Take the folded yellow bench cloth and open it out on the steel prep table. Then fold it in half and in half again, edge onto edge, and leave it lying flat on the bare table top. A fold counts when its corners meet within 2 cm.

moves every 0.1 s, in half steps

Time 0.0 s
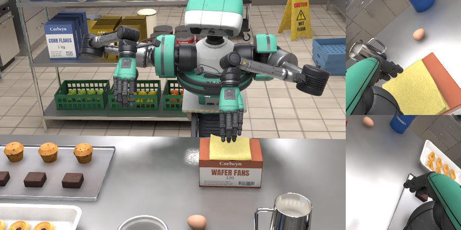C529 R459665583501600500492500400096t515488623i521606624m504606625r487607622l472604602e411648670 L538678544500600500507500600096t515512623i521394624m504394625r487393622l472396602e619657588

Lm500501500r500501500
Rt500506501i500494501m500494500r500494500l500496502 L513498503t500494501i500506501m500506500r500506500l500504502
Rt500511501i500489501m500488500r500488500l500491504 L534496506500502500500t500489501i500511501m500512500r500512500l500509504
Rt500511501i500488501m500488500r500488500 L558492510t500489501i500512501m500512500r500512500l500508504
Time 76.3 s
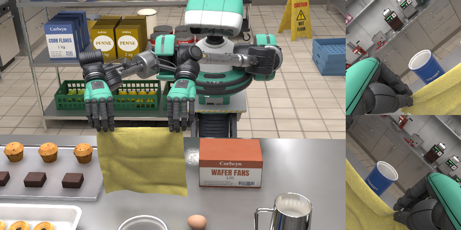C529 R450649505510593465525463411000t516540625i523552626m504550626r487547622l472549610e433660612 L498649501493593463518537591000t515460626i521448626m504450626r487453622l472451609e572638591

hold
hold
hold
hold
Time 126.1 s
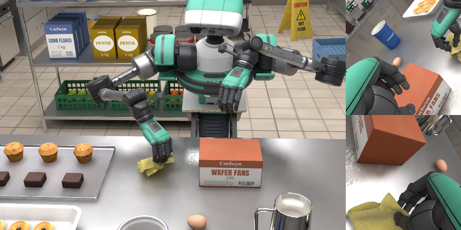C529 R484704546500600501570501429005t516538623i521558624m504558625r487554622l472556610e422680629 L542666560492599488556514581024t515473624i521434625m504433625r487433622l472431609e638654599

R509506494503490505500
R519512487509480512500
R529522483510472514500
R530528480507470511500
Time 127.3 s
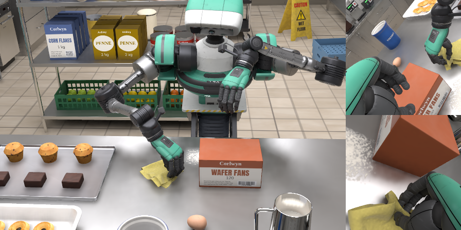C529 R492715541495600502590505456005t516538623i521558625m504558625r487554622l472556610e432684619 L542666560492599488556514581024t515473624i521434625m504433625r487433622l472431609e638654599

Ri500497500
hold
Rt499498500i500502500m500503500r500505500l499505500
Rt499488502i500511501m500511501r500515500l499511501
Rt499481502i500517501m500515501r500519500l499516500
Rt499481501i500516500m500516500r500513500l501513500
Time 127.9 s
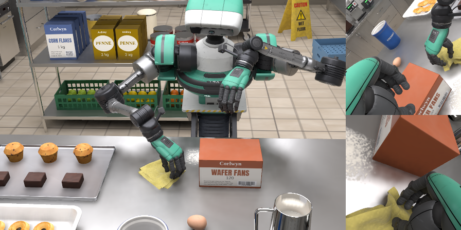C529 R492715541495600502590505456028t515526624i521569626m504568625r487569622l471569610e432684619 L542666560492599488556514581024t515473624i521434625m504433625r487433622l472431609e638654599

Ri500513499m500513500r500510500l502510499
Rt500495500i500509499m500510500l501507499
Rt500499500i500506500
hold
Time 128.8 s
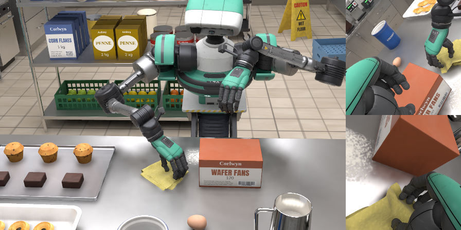C529 R492715541496600502590505456035t516527623i521576625m504577625r487574622l472576609e432684618 L542666560492599488556514581024t515473624i521434625m504433625r487433622l472431609e638654599

R502502500m500498500r500498500l500498500
Rt499500500r500497500l500497500
Rt499498500
R502502500t499498501l500498500
Rt500497501m500500501
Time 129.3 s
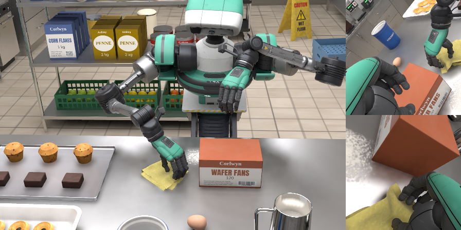C529 R493715540496600502590505456033t515527623i521574625m504575624r487571622l472573609e432684618 L542666560492599488556514581024t515473624i521434625m504433625r487433622l472431609e638654599

hold
Rm500500501r500499500l500499500
R500496500
R500486500
R500466500r500499500
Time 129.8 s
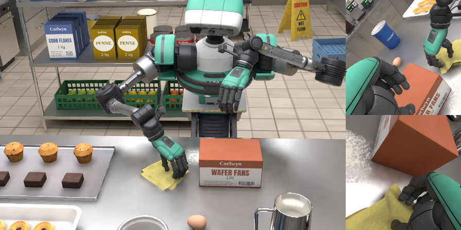C529 R493714540495600502590505456034t515525624i521574625m504575625r487570622l472572609e433684618 L542666560492599488556514581024t515473624i521434625m504433625r487433622l472431609e638654599

R502454500t500494500r500505500l500505500
R502464500t500493500i500501500m500501500r500506500l500506500
hold
hold
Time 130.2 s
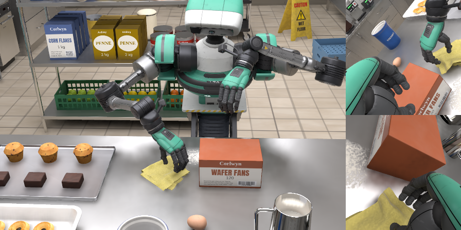C529 R493708540495600502590505456041t515519624i521575625m504575625r487575622l472577609e433682616 L542666560492599488556514581024t515473624i521434625m504433625r487433622l472431609e638654599

hold
hold
hold
R510492506500512500500t500506500i500496500m500494500r500494500l500494500
R519486510500524500500t500512500i500490500m500489500r500488500l500489500
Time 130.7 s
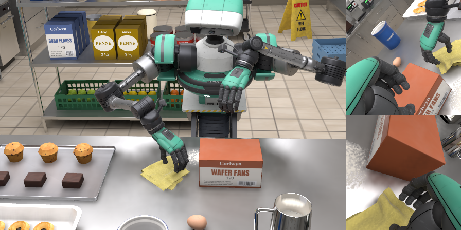C529 R494707541495600502588505453041t515519624i521575625m504575625r487575622l472577609e433682617 L542666560492599488556514581024t515473624i521434625m504433625r487433622l472431609e638654599

R526488512500532498500i500489500m500489500l500489500
R534494512498532499500t500503499i500499500m500500499r500496499l501496500e503520505
R547490507492518500500t500506498i500498499m500499499r500498499l501497500e553582489
R532490503492512500500t500501500i500498500m500498500e610640487
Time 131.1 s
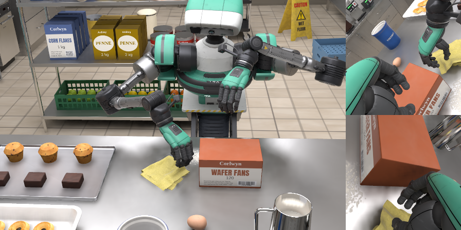C529 R501705543496600500577503437024t515529624i521568625m504568625r487566621l473567609e436688616 L542666560492599488556514581024t515473624i521434625m504433625r487433622l472431609e638654599

R495510505503520497500t500502500i500497500m500497500e616638504
R485518508508522498500t500504500i500497500m500497500e575580512
R496514507504516499500t500499501i500500501e535534508
R505510505500508502500t500499500i500501500m500500501
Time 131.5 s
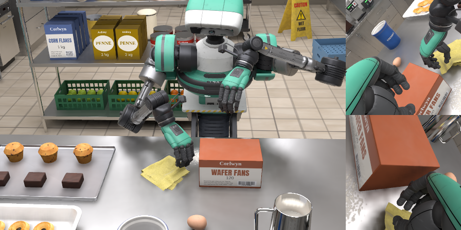C529 R501707544498600503568503427016t515533624i521564625m504564625r487564621l473566609e453708618 L542666560492599488556514581024t515473624i521434625m504433625r487433622l472431609e638654599

R507516504t500503499i500498500m500499500
R504514501t500499500i500499500
R502510500m500499500
hold
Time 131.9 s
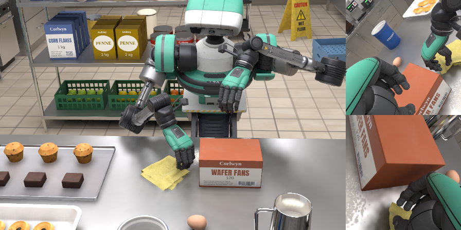C529 R502710544497600503567504426017t515532624i521563625m504563625r487564621l473566609e453709619 L542666560492599488556514582024t515473624i521434625m504433625r487433622l472431609e638654599

hold
hold
R498500500500490498500
R498502500500480498500
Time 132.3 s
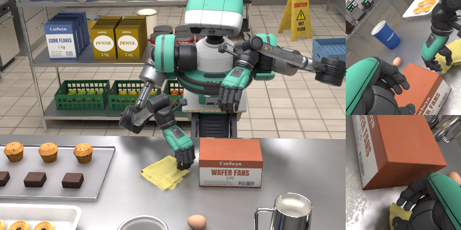C529 R502710544498600503571503430018t515530624i521564625m504563625r487564621l473566609e453709619 L542666560492599488556514581024t515473624i521434625m504433625r487433622l472431609e638654599

R498502500500476500500
R498500499500478500500
R500500500500486500500
R500500500
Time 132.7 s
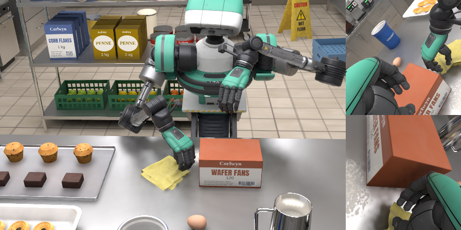C529 R502711544498600502579503439018t515530624i521564625m504563625r487564621l473566609e453708618 L542666560492599488556514581024t515473624i521434625m504433625r487433622l472431609e638654599

hold
hold
Re488492501
Re461474501
Re445458501
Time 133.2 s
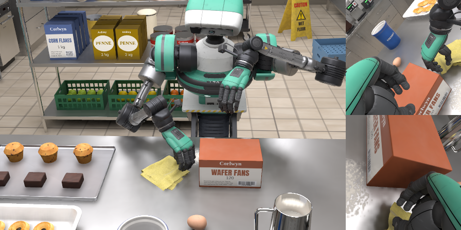C529 R502711544497600502580503439018t515530624i521564625m504563625r487564621l473566609e449705618 L542666560492599488556514581024t515473624i521434625m504433625r487433622l472431609e638654599

Re443450504
Re447446503
R500500502e451444504
R500502502e457444502
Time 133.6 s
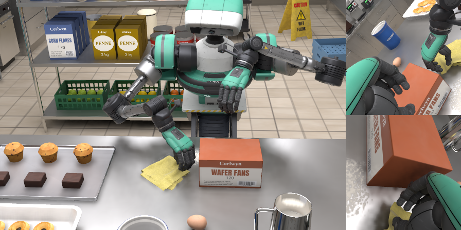C529 R502711544497600502579504439018t515530624i521564625m504563625r487564621l473565609e438694618 L542666560492599488556514581024t515473624i521434625m504433625r487433622l472431609e638654599

Re470456503
R498500500
hold
hold
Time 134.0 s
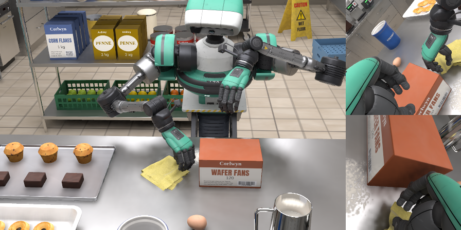C529 R501711544498600502579503439018t515530624i521564625m504563625r487564621l473565609e434688618 L542666560492599488556514581024t515473624i521434625m504433625r487433622l472431609e638654599

hold
R500500500
R502502500500496502500
R504506501
R502508501500498502500
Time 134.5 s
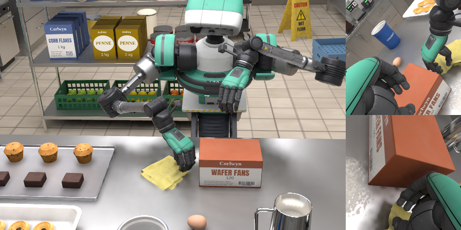C529 R502712544497600502580504441018t515530624i521564625m504563625r487564621l473565609e435689618 L542666560492599488556514581024t515473624i521434625m504433625r487433622l472431609e638654599

R500510500
R500512500
R500512502
R500510502
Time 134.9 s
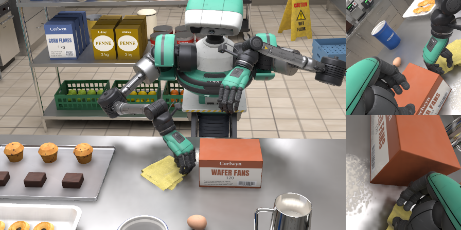C529 R502714544496600502580504441018t515530624i521564625m504563625r487564621l473565609e435689618 L542666560492599488556514581024t515473624i521434625m504433625r487433622l472431609e638654599

R500506500
R500506500
R500506500
R500506500
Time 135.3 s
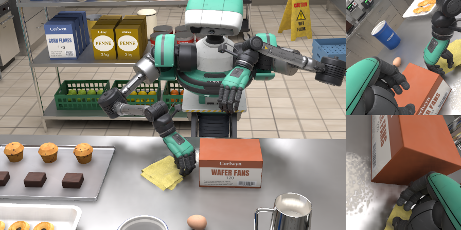C529 R502716544496600502580504441018t515530624i521564625m504563625r487564621l473565609e435690619 L542666560492599488556514581024t515473624i521434625m504433625r487433622l472431609e638654599

R500506500
R500506502
R500508502m500501500
R500498500
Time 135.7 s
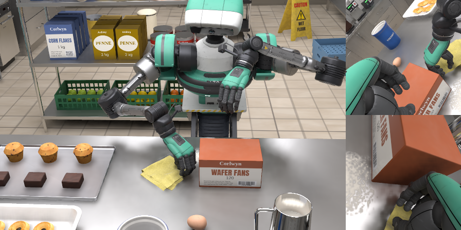C529 R502716544496600502580504441018t515530624i521563625m504562625r487564621l473565609e435690619 L542666560492599488556514581024t515473624i521434625m504433625r487433622l472431609e638654599

hold
hold
hold
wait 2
R500502500t500504500i500495500m500496500r500496500l500495500
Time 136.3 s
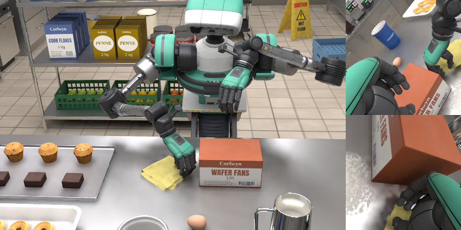C529 R502716544496600502580504441018t515530624i521563625m504563625r487564621l473565609e435690619 L542666560492599488556514581024t515473624i521434625m504433625r487433622l472431609e638654599

R500504500
Ri500495500m500496500r500496500l500495500
Rt500504500i500495500m500496500r500496500l500495500
Ri500495500m500496500r500496500l500495500
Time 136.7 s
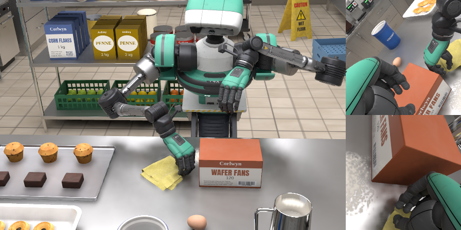C529 R502716544496600502580504441007t515535624i521557625m504558625r487559621l473559609e435690619 L542666560492599488556514581024t515473624i521434625m504433625r487433622l472431609e638654599

Rt500503500i500495500m500496500r500496500l500495500
Rt500504500i500495500m500496500r500496500l500495500
Rt500504500i500495499m500496500r500496500l500495500
Rt500504500i500495499m500496500r500495500l500495500
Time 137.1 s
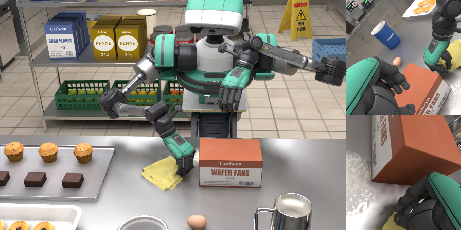C529 R502716544496600502580504441000t515537624i521552626m504554625r487555621l472553609e435690619 L542666560492599488556514581024t515473624i521434625m504433625r487433622l472431609e638654599

R498500500t500505500i500495499m500496500r500495500l500496500
R496490501t500506500m500495500r500495500
R494478501t500507500m500495500r500495500
R488462501t500506498m500499499
